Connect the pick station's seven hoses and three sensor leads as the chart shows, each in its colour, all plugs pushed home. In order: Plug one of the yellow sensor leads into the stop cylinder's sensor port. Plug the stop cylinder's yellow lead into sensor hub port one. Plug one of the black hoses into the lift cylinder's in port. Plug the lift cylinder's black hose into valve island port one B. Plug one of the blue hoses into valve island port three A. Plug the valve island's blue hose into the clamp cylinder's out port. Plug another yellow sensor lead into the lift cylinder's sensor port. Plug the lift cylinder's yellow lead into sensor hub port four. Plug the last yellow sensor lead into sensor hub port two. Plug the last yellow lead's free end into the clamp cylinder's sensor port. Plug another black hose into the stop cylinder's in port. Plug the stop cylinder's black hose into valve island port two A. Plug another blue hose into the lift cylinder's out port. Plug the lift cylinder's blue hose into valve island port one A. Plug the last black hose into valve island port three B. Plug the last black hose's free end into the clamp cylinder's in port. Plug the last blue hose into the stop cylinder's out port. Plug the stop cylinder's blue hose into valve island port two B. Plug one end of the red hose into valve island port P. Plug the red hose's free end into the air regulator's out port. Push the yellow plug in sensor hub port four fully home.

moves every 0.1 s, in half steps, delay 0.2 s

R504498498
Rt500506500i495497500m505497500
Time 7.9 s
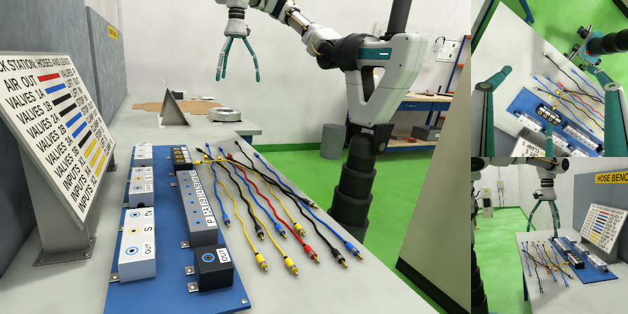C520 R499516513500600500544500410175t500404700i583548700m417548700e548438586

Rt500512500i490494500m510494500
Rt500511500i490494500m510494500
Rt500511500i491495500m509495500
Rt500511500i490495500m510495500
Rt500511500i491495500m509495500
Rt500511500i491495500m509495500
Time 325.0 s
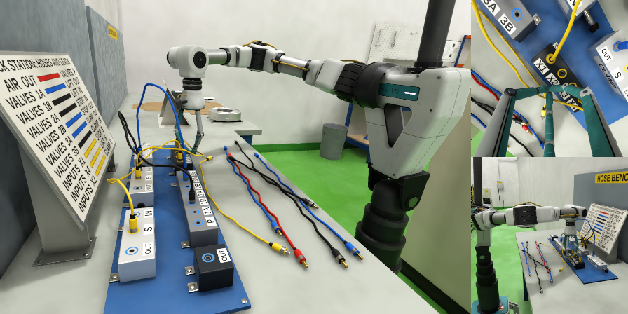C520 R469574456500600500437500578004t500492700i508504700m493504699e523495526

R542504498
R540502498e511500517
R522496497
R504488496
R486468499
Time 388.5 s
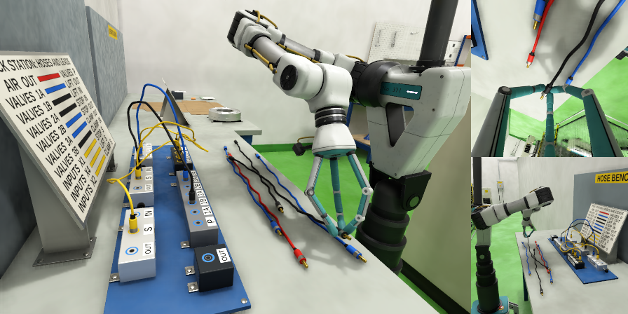C520 R555572353510587453598500522007t500485699i505505697m495504696e509480462

R432356498530472510500i489478491m510479492
R430356498531470512500i490478491m509479492
R424362498533466514500
R408380499537460520500
R392400500541454526500i491478492m508479493
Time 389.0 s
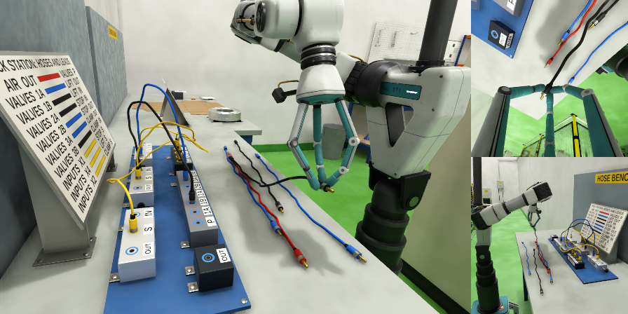C520 R541547354512595471592500538006t500484699i505504697m495504696e512472461

R378420501544450532500
R372432501544448536500
R368442503544448542500
R367448507542446546500
R367460509537446552500
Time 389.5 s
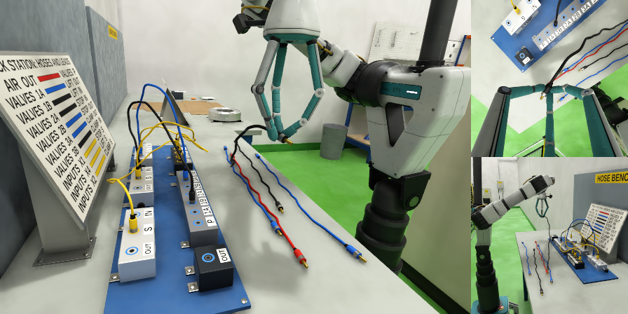C520 R519527357500600500576500565006t500484699i505504697m495504696e519463445

R367472513535446554500e538470468
R365486515531444558500e526472491
R365498517527444558500
R365506517521444559500
R369514519517446559500
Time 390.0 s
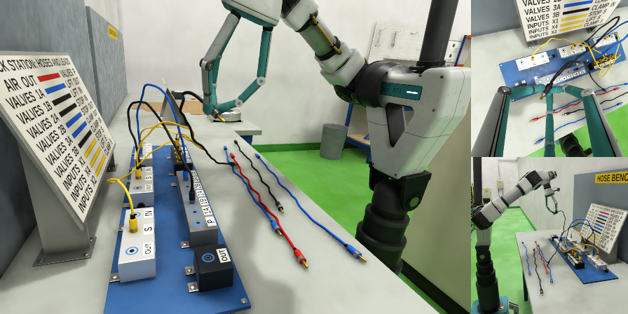C520 R490520360465592519547500588006t500484699i505504697m495503696e528457435

R383546518511450557500
R405582517507456548500
R433620512504464538500
R458642508502472528500
R474654505501478522500t500532486i492478492m507479493e469552486
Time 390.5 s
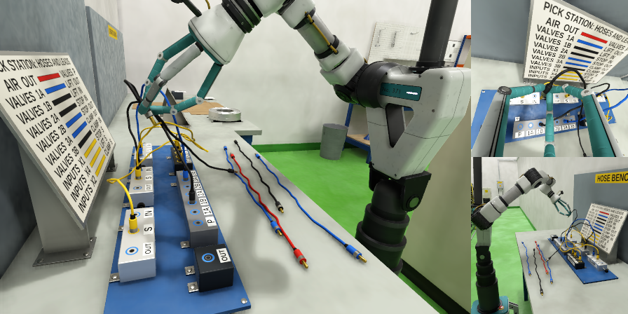C520 R462524364428568510513500599006t500484699i505504697m495503696e526455443

R482654503499482518500
R490642501499486514500
R496622502
R500594502
R502566500500498502500
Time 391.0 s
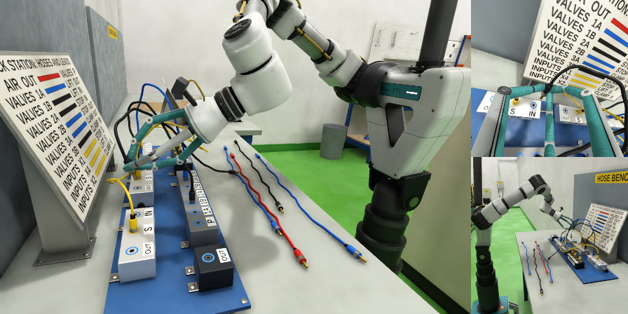C520 R453553365417556498498500600006t500484699i505504697m495503696e520465442

R502538500
hold
hold
hold
hold
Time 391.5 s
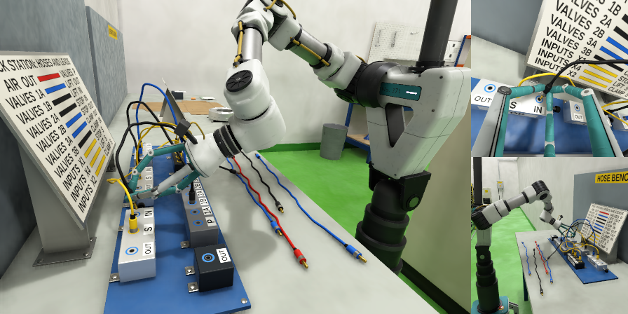C520 R453567365416554496496500600006t500484699i505504697m495503696e517472438

hold
hold
hold
hold
hold
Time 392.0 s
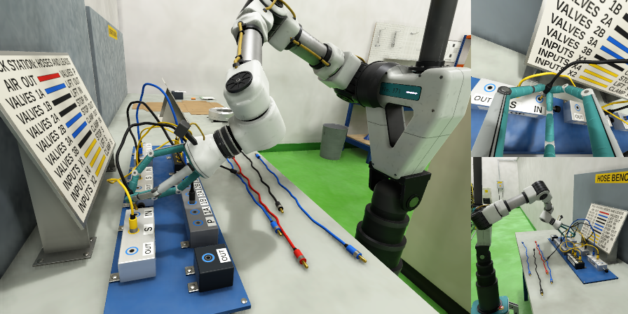C520 R453567365416554496496500600006t500484699i505504697m495503696e517472438

hold
hold
hold
hold
hold
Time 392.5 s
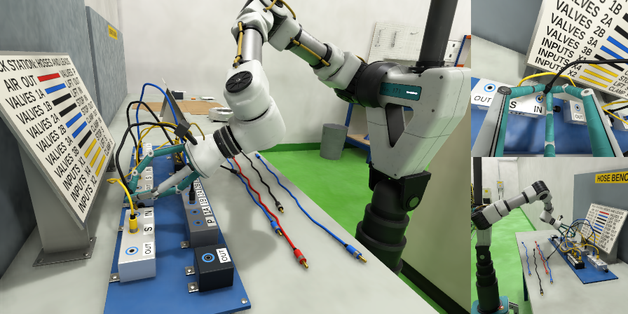C520 R453567365416554496496500600006t500484699i505504697m495503696e517472438

hold
hold
hold
R502504498
R500508498
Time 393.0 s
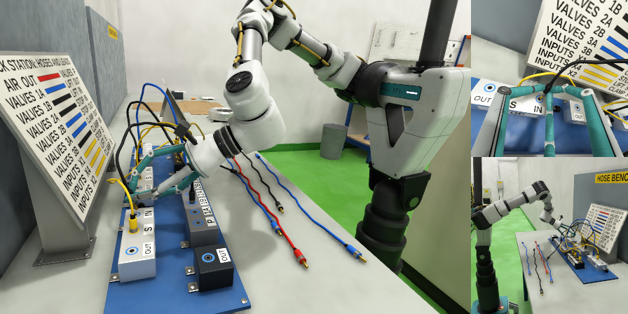C520 R453567365416554496496500600006t500484699i505504697m495503696e517472438

R500512496502498502500
R500512496
hold
hold
hold
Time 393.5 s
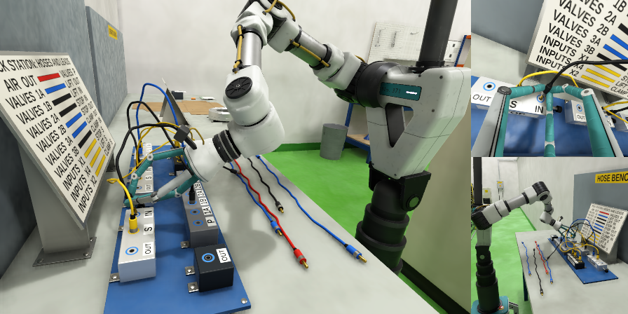C520 R453569365416553496495499600006t500484699i505504697m495503696e517474437

R502498500
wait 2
R500498500
R498500500500502500500
R498502502
R498504500
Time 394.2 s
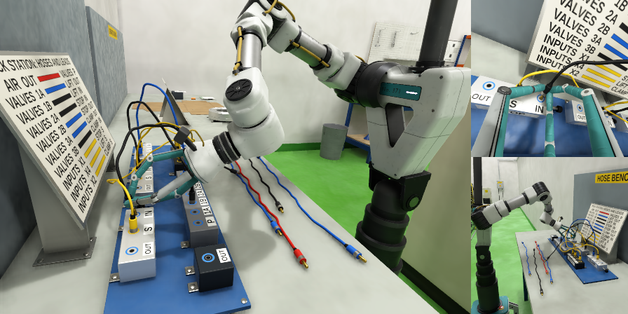C520 R452569365415553496495499600006t500484699i505504697m495503696e517474437

R500504500
hold
R502502500
R504504500
R504506500
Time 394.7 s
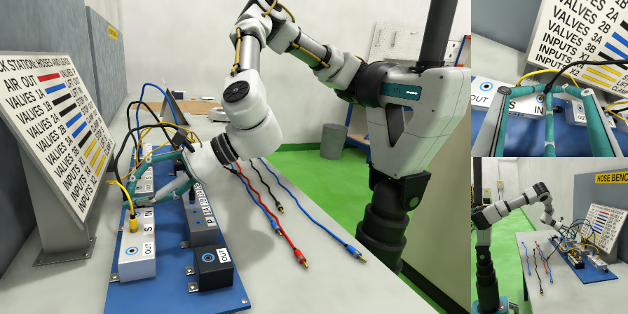C520 R452570365415553497496499600006t500484699i505504697m495503696e516475437

R506506500
hold
hold
Rt500533485m506480494
hold
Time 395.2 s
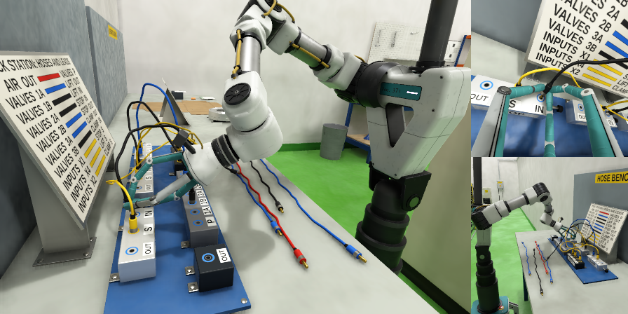C520 R452571365415553497496500600006t500483699i505503697m495503696e516475437

hold
hold
hold
R508502498t500531487i493480493m505482494
R512502499t500529489i495482495m503484496
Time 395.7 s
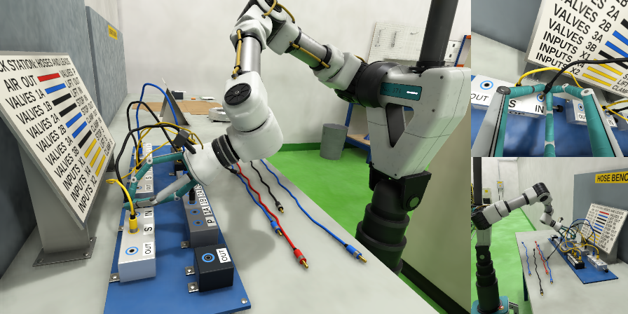C520 R452571365415553497496500600006t500483698i505503697m495503696e516475437

R516502499t500527490i496484495m502485496
R518502499t500525491i497485496m501486497
Rt500524491m500487497e504496494
Rt500523492i498486496
Rm500487497
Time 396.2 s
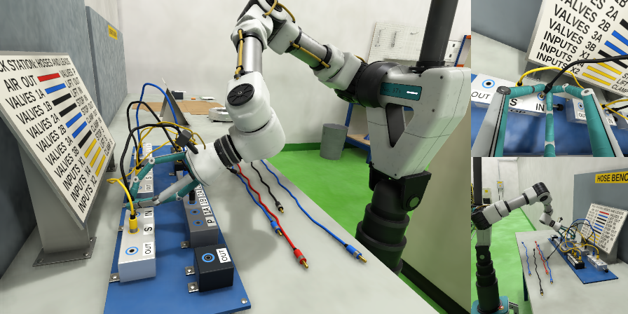C520 R453571365415553497496500600007t500483698i506504697m495503697e516475436

Rt500522493i498487497
hold
Ri499487497m499488497
R506502498
hold
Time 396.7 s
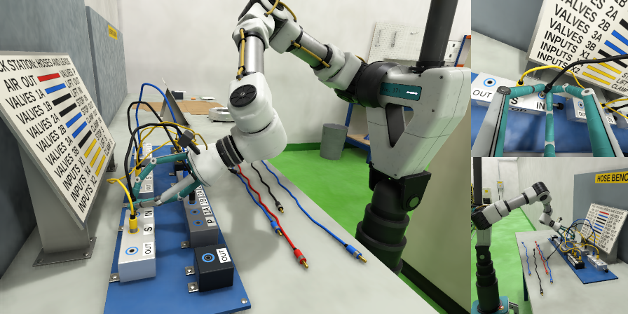C520 R454571365415553497496500600007t500483698i506504697m495503697e517474436

Rm500488498
R506502498500500496500t500531487i493484494m506484495
R506504498500500492500t500536484i487480490m512481491
R506506498501500490500t500532487m512480491
R506506498501500488500t500530488i487478491m511479491
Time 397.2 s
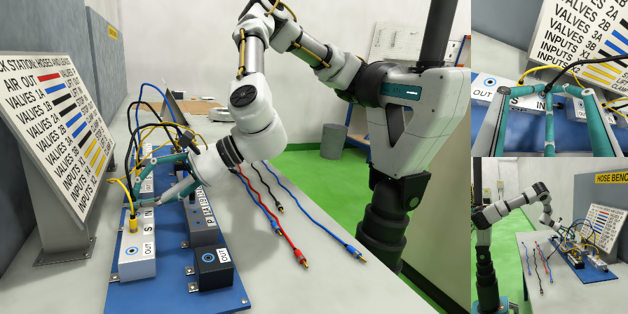C520 R454571365415553497496499600008t500483698i506504697m495504697e517474435

R506508498501500486500i488478491
R506510498503498484500m509479491
R506510498503498486500i489478491
R508506498m508478492
R508506498500500494500
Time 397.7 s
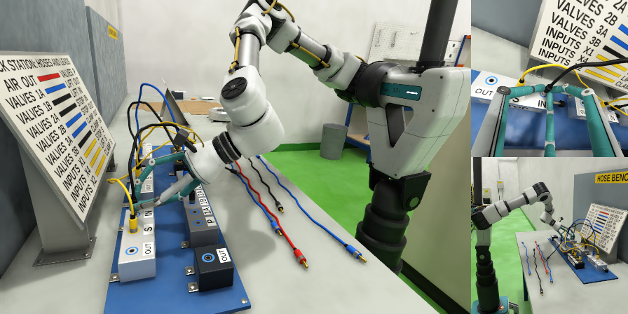C520 R454572365419559497496500600006t500484698i506504697m496504697e516475438

Rt500531487i490478492m506478492
R508506498500500496500
hold
hold
hold
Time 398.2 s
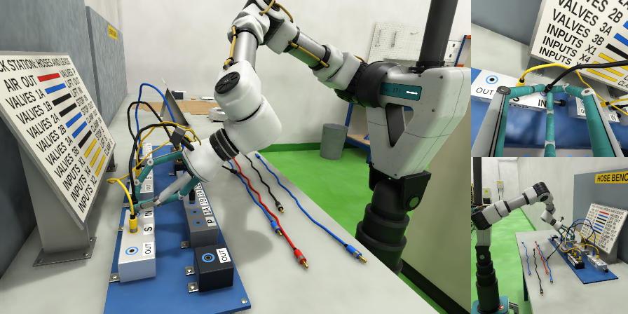C520 R454572365421562497496500600006t500484698i506504697m496504697e515475439

R506500498t500524491i492484494m508490495
R506494498500500494500t500508497i497494498m501494498
R502482496501500482500t500499500i501500500m499500500
R494468494502500466500
R488456491503500446500
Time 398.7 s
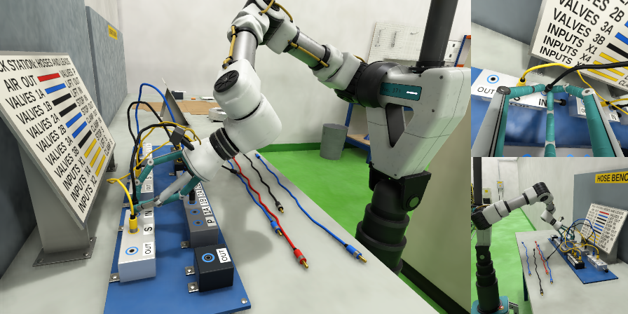C520 R455572365423563497496500600008t500483698i507505697m496504697e515475440

R483450489504500430500
R478462491502500418500
R478474491503500416500
R480486495502498420500t500502500
R486492495502498430500t500503500i500499500
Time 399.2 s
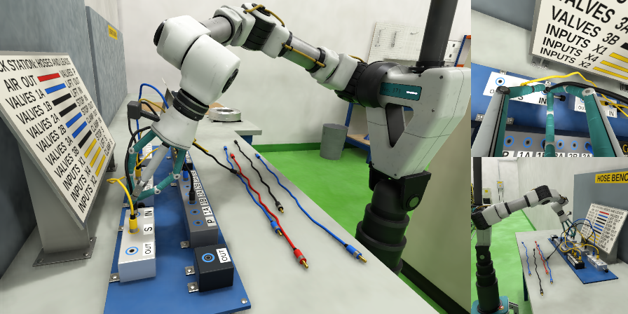C520 R454567364454589500497499600009t500483698i507505697m494505697e512478447

R490494495501498444500t500504500m502499500
R494498496500498458500t500502500m501500500
R498498498499498474500
hold
Ri500498500
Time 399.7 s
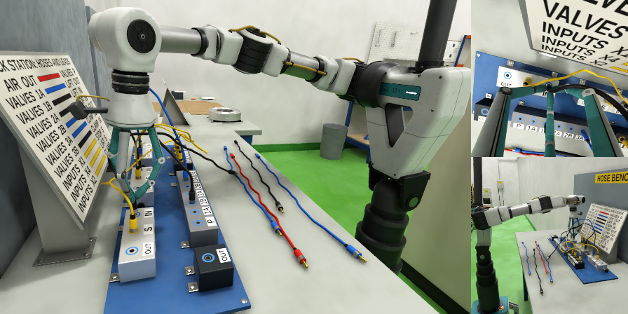C520 R453567363496600500496500600006t500487698i507506697m495505697e511494436

hold
Ri500497500
Ri500497499
hold
R502500498i500497499
R500502498500500498500i500496499
R500504496t500498502i505500502m497500502
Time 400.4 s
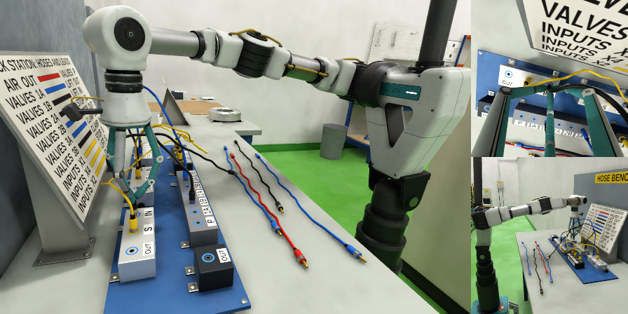C520 R454567363499600500495500600006t500487698i507505697m495505697e511496433

R500506496t500500502i506502503m499499503
R502504496t500502501m500498502
Rt500505500m498500500
Rt500505500m497500500
Rt500505500
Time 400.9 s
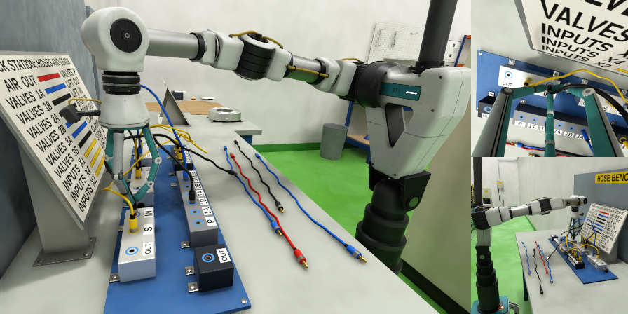C520 R453567363500600500495500600009t500487699i511507699m494505700e512498431

Rt500506498i491494497m509493497
Rt500506497
Ri491494497
R504500502
R506500502
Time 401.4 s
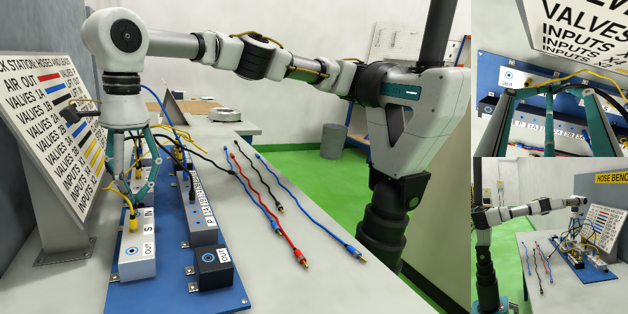C520 R453567363500600500495500600005t500492699i510506699m493504699e512498431

R506504502
R506508500
R506510500
hold
hold
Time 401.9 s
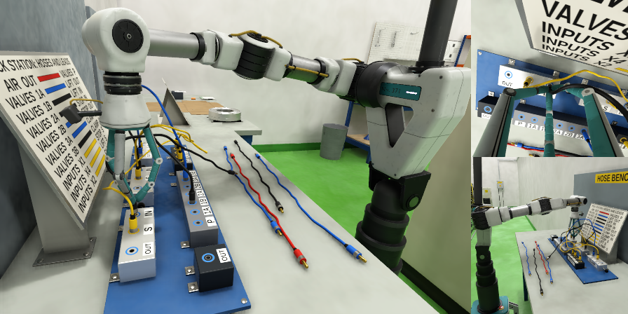C520 R453567363500600500495500600005t500492698i510506699m493503699e512497432

hold
R506508500
R510508501
R510510501
hold
hold
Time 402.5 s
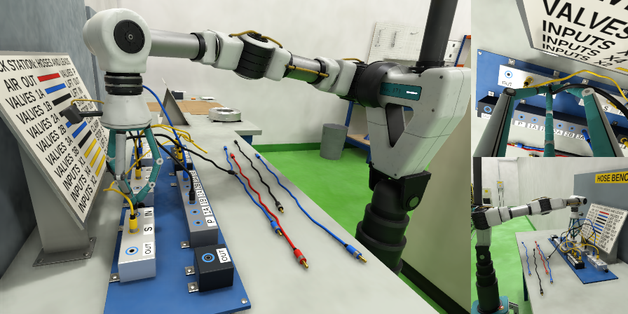C520 R454568363500600500495500600005t500492698i510506699m493503699e511497432

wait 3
R504512500
R504516500
R504518500
R504520500
R504524500
